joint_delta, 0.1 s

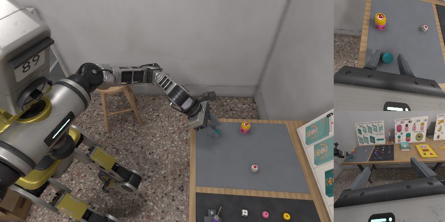R joints -10 58 90 144 -69 89 9, 260 -324 286, 89 34 -29, 39 -91 13, 110. L joints 44 54 -38 117 -143 84 51, 529 284 37, 69 9 -72, 13 -99 0, 47. Torso joints 242. Base. Camera 568 -222 691, -29 60 -74, 93 37 -6

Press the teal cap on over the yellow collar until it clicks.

L486501495498488485504500
